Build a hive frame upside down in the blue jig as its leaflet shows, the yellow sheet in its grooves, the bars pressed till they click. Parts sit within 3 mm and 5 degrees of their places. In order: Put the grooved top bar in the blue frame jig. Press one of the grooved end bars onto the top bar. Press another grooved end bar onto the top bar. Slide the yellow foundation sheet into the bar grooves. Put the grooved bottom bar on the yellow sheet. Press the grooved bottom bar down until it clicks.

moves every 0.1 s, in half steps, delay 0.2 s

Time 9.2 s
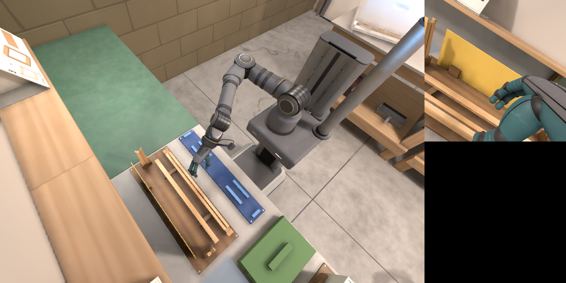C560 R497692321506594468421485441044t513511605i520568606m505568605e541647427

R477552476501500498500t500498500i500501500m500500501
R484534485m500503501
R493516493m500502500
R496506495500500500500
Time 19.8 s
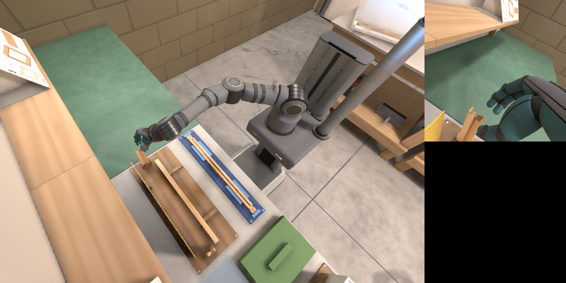C560 R438676343472593476435501576027t512519605i520559605m505559606e527644389

hold
hold
hold
R500506500
R498512499
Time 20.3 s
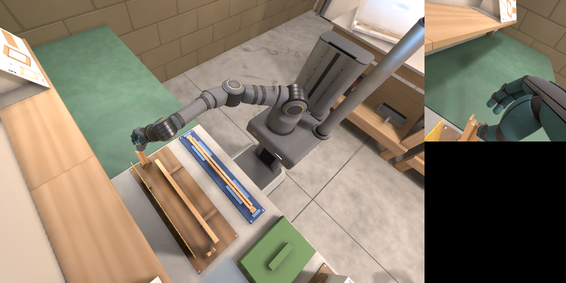C560 R437676343471593476436500577027t512519605i520559605m505559606e527644388

R495526497
R493536496
R492542495
R493542496
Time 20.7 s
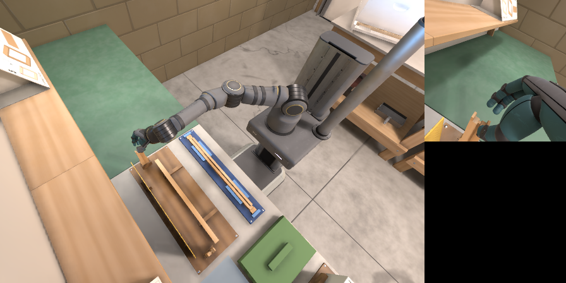C560 R436681343471593476436500577027t512519605i520559605m505559606e527646387

R495534497
R497522498
R498510499
hold
